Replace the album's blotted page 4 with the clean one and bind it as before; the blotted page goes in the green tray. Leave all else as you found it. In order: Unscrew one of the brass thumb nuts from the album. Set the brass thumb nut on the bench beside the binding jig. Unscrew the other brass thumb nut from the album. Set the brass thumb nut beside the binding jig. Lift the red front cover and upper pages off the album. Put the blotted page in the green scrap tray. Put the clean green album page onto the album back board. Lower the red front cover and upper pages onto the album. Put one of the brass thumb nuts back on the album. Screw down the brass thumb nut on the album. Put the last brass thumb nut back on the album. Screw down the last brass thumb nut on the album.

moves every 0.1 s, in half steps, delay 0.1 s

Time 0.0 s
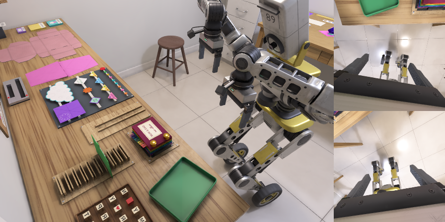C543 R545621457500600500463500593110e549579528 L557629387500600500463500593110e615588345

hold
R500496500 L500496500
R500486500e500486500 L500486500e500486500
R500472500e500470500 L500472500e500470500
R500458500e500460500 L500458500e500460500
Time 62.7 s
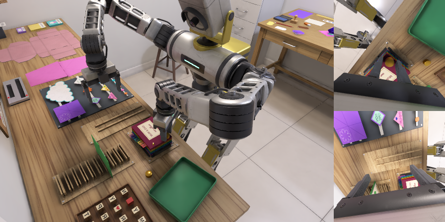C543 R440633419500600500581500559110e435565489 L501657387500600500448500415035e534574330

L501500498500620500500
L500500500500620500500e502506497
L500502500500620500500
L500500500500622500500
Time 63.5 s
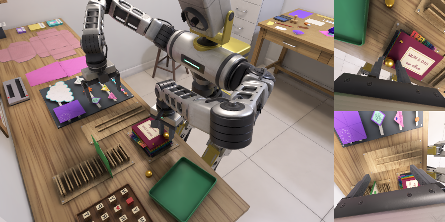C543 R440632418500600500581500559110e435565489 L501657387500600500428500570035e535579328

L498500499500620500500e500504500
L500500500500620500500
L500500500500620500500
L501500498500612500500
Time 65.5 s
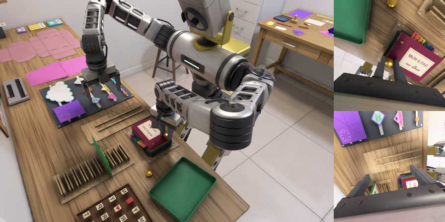C543 R440632418500600500581500559110e435565489 L501657387500600500413500549023e535579328

L500500500500380500500
L500500500500380500500e501484506
L500500500500380500500
L500500500500380500500
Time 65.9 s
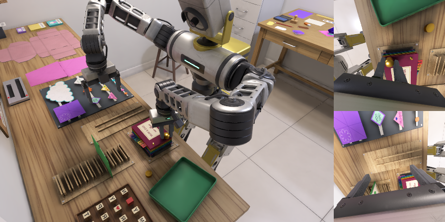C543 R440633419500600500581500559110e435565489 L501657387500600500404500473023e535576329

L500500500500380500500
L500500500500378500500e500482507
L500500500500378500500
L500500500500380500500
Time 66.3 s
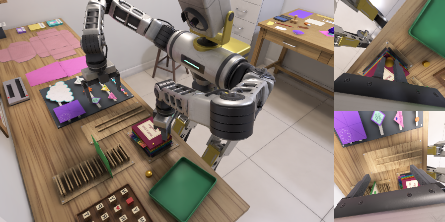C543 R440633418500600500581500559110e435565489 L501657387500600500461500408023e535573330

L500500500500380500500
L500500500500380500500
L500500500500380500500e500480510
L500500500500380500500
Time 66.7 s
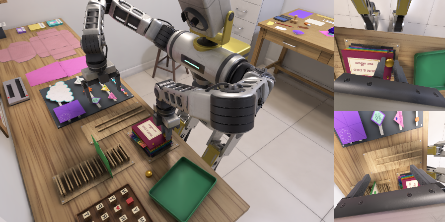C543 R440633419500600500581500559110e435565489 L501657387500600500557500418023e535571331

L500500500500378500500
L500500500500386500500
L500500500500430500500
L500500500500474500512
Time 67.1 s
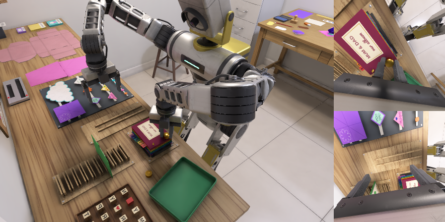C543 R440633419500600500581500559110e435565489 L501657387500600500600500491023e534567333

hold
hold
hold
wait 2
L500500500500550500500
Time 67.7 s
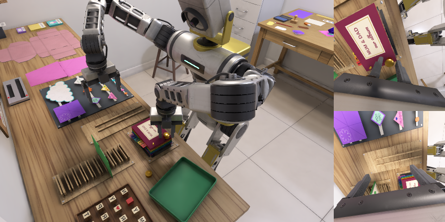C543 R440633419500600500581500559110e435565489 L501657387500600500600500503035e534567333

L500500500500600500500e500510493
L500500500500618500500
L500500500500620500500
L500500500500620500500
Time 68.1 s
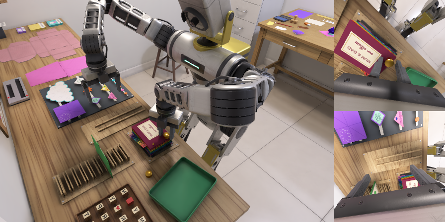C543 R440633418500600500581500559110e435565489 L501656387500600500585500448035e534569332

L500500500500620500500e500512493
L500500500500622500500
L500500500500622500500
L500500500500620500500
